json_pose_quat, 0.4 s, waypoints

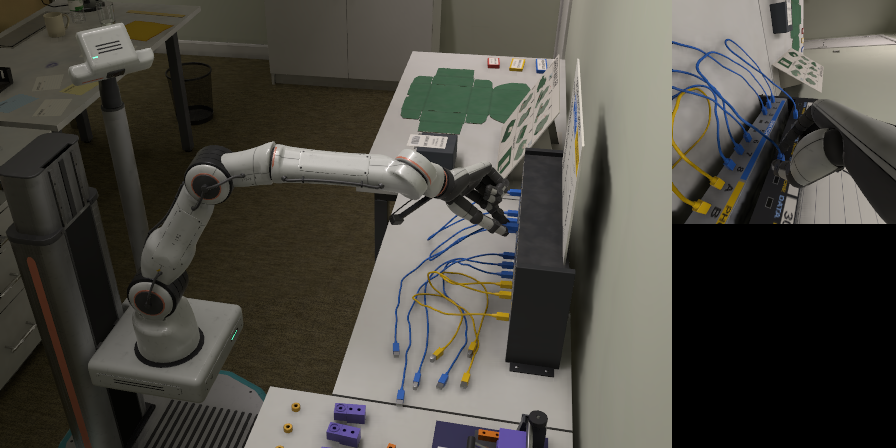R 825 188 197, 77 0 -64, 0 100 0, 6, tips 21 47 176, 22 86 178, 9 62 105, -14 57 94, -30 55 85. Base. Camera 846 -1270 1144, -22 81 -55, 97 24 -3
{"arm": {"position": [0.825, 0.188, 0.197], "rotation": [0.424, -0.001, 0.906, 0.001], "gripper": 0.006, "thumb": [0.021, 0.047, 0.176], "index": [0.022, 0.086, 0.178], "middle": [0.009, 0.062, 0.105], "ring": [-0.014, 0.057, 0.094], "little": [-0.030, 0.055, 0.085]}, "base": [0.000, 0.000, 0.000]}

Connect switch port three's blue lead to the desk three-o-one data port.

{"arm": {"position": [0.814, 0.188, 0.206], "thumb": [0.021, 0.046, 0.176], "index": [0.022, 0.087, 0.178], "middle": [0.008, 0.062, 0.106]}}
